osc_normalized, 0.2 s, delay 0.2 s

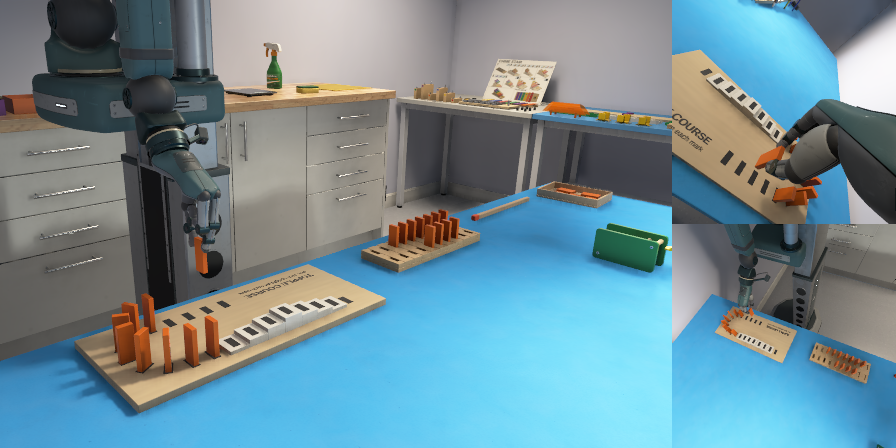R 82 401 129, 5 2 -100, 2 100 2, 9, tips 15 29 125, 15 62 125, 6 43 69. Base. Camera 513 1132 433, -67 -68 -31, -72 70 2

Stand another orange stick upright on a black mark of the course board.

[0.000, 0.000, 0.000, 0.000, 0.000, 0.000, 1.00, 0.000, 0.000, 0.000, 0.000, 0.000, 0.000, 0.000, 0.000, 0.000, 0.132, 0.000, -0.003]
